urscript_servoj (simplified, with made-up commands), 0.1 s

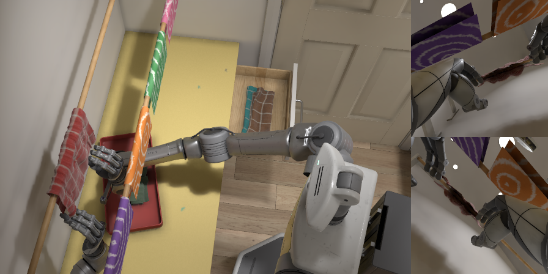R joints 59 9 -42 38 -136 -91 151, 742 26 1160, 67 9 74, -74 3 67, 44, tips 14 21 134, 25 81 135, 6 81 135, -11 82 132. L joints 44 34 -37 64 -131 -86 158, 705 201 1162, 66 -8 74, 75 5 -66, 44, tips 14 -21 134, 25 -80 135, 6 -80 135, -12 -81 132. Torso joints 700. Base. Camera 213 495 2441, 16 -44 -88, -94 -34 0
right: servoj([1.0277, 0.1553, -0.7254, 0.6659, -2.3801, -1.5812, 2.6409])
right: rq_move(148)
right: set_thumb([0.014, 0.021, 0.134])
right: set_index([0.025, 0.081, 0.135])
right: set_middle([0.006, 0.081, 0.135])
right: set_ring([-0.011, 0.082, 0.132])
left: servoj([0.7598, 0.6005, -0.6464, 1.1149, -2.2932, -1.5083, 2.7555])
left: rq_move(148)
left: set_thumb([0.014, -0.021, 0.134])
left: set_index([0.025, -0.080, 0.135])
left: set_middle([0.006, -0.080, 0.135])
left: set_ring([-0.012, -0.081, 0.132])
set_torso([0.700])
set_base([0.000, 0.000, 0.0000])

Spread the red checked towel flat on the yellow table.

right: servoj([1.0343, 0.1995, -0.7808, 0.7272, -2.3245, -1.5693, 2.6611])
right: rq_move(147)
left: servoj([0.7616, 0.6123, -0.6439, 1.1587, -2.2828, -1.4777, 2.7328])
left: set_thumb([0.014, -0.020, 0.134])
set_base([0.000, 0.000, 0.0001])
